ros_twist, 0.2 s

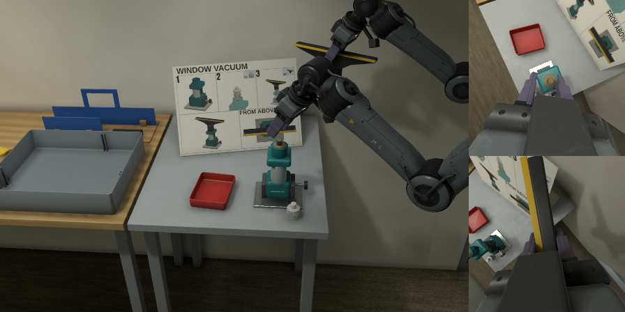R 647 -134 313, 45 0 -89, 0 -100 0, 38. L 621 221 242, 50 -2 -87, -4 -100 0, 41. Camera 55 1156 878, 51 -66 -55, -81 -59 -3

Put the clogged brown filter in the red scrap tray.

right_twist: {linear: {x: 0.040, y: 0.128, z: 0.000}, angular: {x: 0.00, y: 0.00, z: 0.20}}
right_gripper: {position: 0.028}
left_twist: {linear: {x: -0.032, y: 0.126, z: 0.000}, angular: {x: 0.00, y: 0.00, z: 0.20}}
left_gripper: {position: 0.041}
